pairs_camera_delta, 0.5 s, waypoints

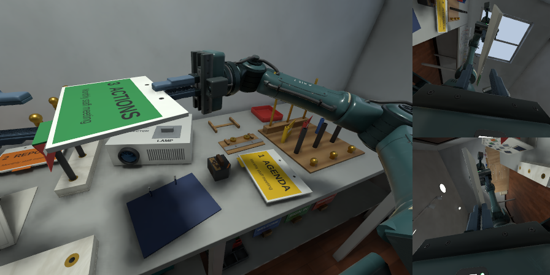R -79 -81 298, -85 29 -44, -1 83 56, 5. L -238 -28 228, 98 -12 17, 0 -83 -55, 40. Base. Head -22 34. Camera 433, 0 -83 -56

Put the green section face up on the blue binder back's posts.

R: position x=+0 y=+0 z=+0 rotation rx=-0.1 ry=-0.1 rz=+0.2 grip=-5 | L: position x=+49 y=-13 z=+5 rotation rx=+0.0 ry=+0.0 rz=+0.1 grip=+1 | base forward=+0 left=+0 turn_left=+0.0
